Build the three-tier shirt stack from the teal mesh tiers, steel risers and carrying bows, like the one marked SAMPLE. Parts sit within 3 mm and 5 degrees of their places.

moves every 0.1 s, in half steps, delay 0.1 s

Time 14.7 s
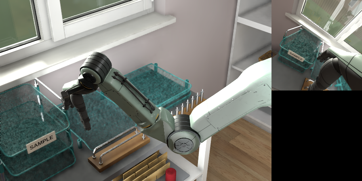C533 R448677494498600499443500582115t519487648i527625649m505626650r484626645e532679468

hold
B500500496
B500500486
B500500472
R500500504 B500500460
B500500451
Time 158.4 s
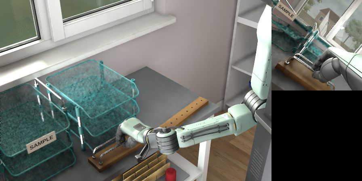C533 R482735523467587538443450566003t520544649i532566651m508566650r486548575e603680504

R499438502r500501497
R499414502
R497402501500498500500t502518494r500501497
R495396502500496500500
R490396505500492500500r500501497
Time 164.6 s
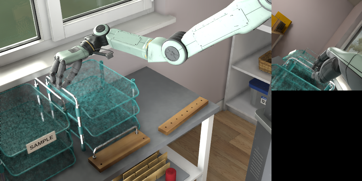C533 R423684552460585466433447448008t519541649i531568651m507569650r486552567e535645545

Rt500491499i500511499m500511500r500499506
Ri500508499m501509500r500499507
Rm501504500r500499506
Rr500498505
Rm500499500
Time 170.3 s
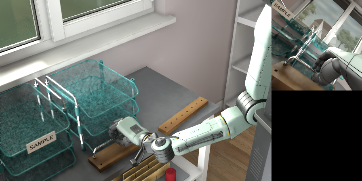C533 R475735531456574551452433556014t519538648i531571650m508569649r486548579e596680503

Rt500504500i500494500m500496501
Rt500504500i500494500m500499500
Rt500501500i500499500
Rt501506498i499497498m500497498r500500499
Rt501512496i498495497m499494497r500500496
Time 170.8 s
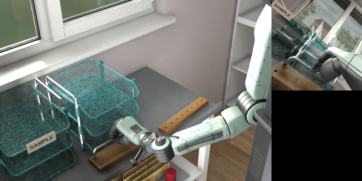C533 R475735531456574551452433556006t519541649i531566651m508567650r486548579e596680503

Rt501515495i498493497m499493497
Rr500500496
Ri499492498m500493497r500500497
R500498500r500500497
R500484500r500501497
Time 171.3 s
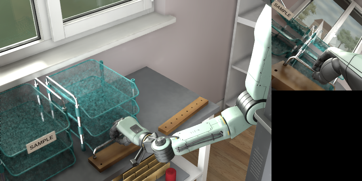C533 R475735531456574551451433556003t519543648i530565650m508565649r486548574e596680503

R500464500
R500436500r500501497
R500412500
R501398503500498500500r500501497
R501396503
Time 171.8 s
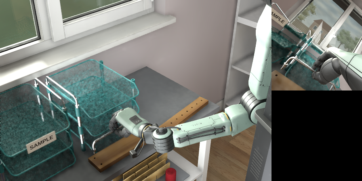C533 R475722531456574550451433556003t519543648i531565650m508565649r486550569e601680504

R499394502
R499392502500498500500r500502499
R500392504
R500394506500496500500
R502394507500494500500
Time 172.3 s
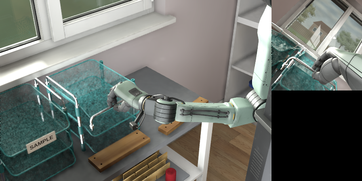C533 R475692532456575549450434556003t519543648i531565650m508565649r486552567e604680504

R501394509500494500500
R502394511500492500500
R502396516498488499500
R504404523499482497500
R504418529497476497500
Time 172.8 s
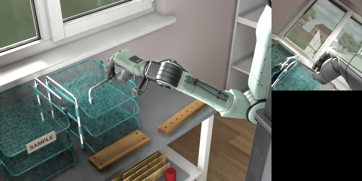C533 R476663535453576544445435552003t519543648i531565650m508565649r486552567e598680503

R505446532497472497500
R505476532499472497500
R505492532499474497500
R505494532497474497500
R504496534497472497500
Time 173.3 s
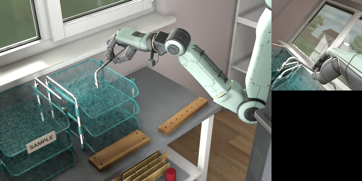C533 R477650543446579530431439538003t519543648i531565650m508565649r486552567e595680505

R502498535499472497500
R501498537501472498500
R500498539500472500500
R500498545499472502500
R498498551499470502500
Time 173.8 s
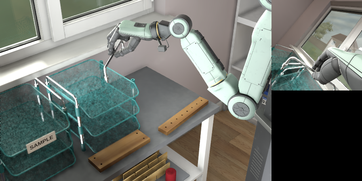C533 R477649552442580514422441518003t519543648i531565650m508565649r486552567e589679510

R496500556499470504500
R493500564499468508500
R493500568499466508500
R494498571499466508500
R494498571499464508500
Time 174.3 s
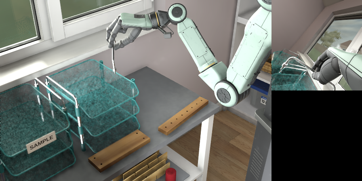C533 R476649568437577495423436494003t519543648i531565650m508565649r486552567e581675526

R494498566498464506500
R495496562499466502500
R497496559500466500500
R498500555500468500500
R499510549500472500500t503514496i498493497
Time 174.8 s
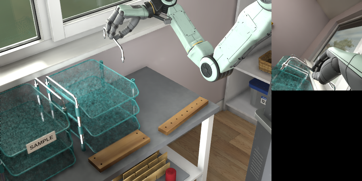C533 R475649585439574472433433470003t519543648i531565650m508565649r486552567e570664550

R499522542501474498500
R499534536501476498500
R499552530501482498500
R500568523501486498500
R500578517501490498500
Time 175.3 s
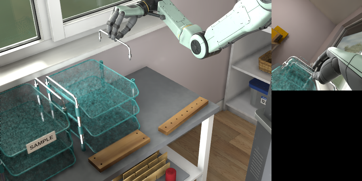C533 R475657596447574458442432454003t520543648i530565650m508565649r486552567e563650565

R500586511501494498500
R500578504
R499552502503500499500
R500528500503500499500
R500510500
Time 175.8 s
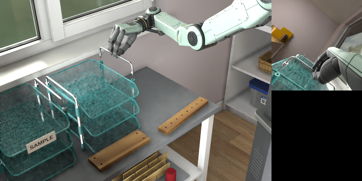C533 R475677599450574455445432451003t520543648i530565650m508565649r486552567e560644570

R502502501
hold
R500500500
Rt501514495
hold
hold
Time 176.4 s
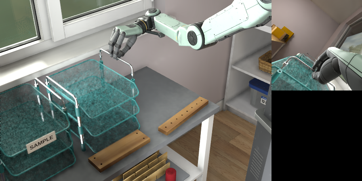C533 R475679599450574455445433451003t520543648i530565650m508565649r486552567e560644570

R500500500
R500502500
R500504500
R500506500
R500506500
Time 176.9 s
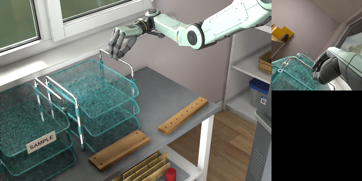C533 R475679599450574455444433451003t520543648i530565650m508565649r486552567e560644570

R502506501
R502508501
R500510500
R500510500
R500510500
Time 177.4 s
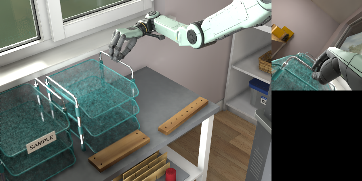C533 R475682599450574455445433451003t519543648i530565650m508565649r486552567e560643571

R500510500
R501510498
R501508498
R500504500
hold
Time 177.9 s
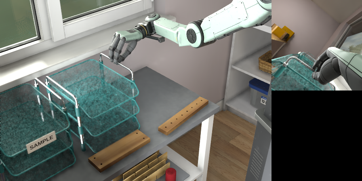C533 R475685599450574455445433451003t519543648i530565650m508565649r486552567e560643571

hold
Rt501510497i499495498m499496498
Rt500503499i500499499m500499499
Rt500499500i500501500m500501500
hold
Rt500499500i500501500m500501500
Ri500501500m500501500
Rt500497500i500503500m500503500
Rt500493500i500509500m500509500r500498504
Rt500491500i500512500m500512500r500497507
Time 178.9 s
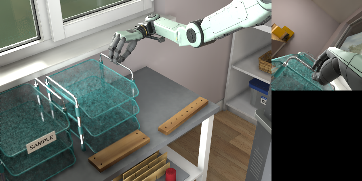C533 R475685599450574455444433451009t519540648i530567650m508568650r486552567e559642572

Rt500489500i500513500m500512500r500497508
Rt500490500i500511500m500511500r500499507
Rt500494500r500499505
Rt500499500r500500504
hold
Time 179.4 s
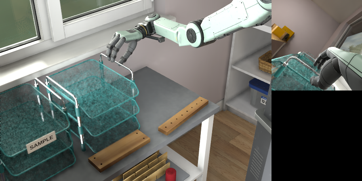C533 R475685599450574455444433451039t519526648i530584650m508584649r486549577e559642572

R502498501
R505486504
R510472506
R523456502
R532446495
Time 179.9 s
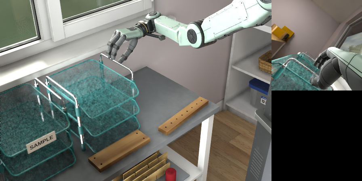C533 R476681600450574456444433451040t519526648i530586650m508586649r486549580e560643571

R538452480
R541466464
R539478459499498502500
R530484466
R518490481
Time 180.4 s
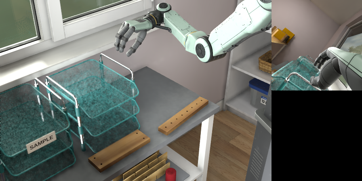C533 R486670593450575456445433450040t519527648i530586650m508586649r486549580e568655562

hold
R502500501
R500500500
hold
hold
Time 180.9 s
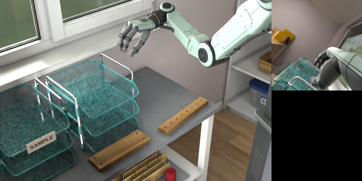C533 R488669591450574456445433450040t519527648i530586650m508586649r486549580e570657560

hold
hold
hold
hold
hold
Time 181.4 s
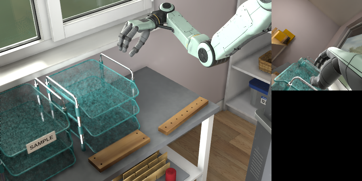C533 R488669591450574455445433450040t519527648i530586650m508586649r486549580e570657560

hold
hold
hold
hold
hold
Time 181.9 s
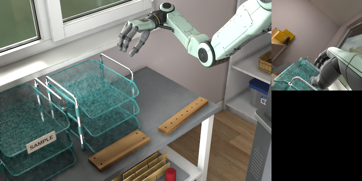C533 R488669591450574455445433450040t519527648i530586650m508586649r486549580e570657560

done
